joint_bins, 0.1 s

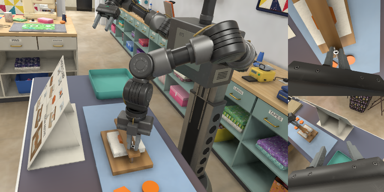R joints 126 59 -83 127 -72 9 -46, 501 -253 380, 58 40 -71, 57 -82 0, 61. L joints 114 26 -136 82 -59 26 -170, 607 316 108, 0 1 -100, -71 70 0, 15. Torso joints 772. Base. Camera 929 819 628, -50 -73 -47, -85 52 10

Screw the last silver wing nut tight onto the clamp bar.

128 128 128 128 128 128 128 141 127 129 131 127 125 127 143 109 128 128 128 128
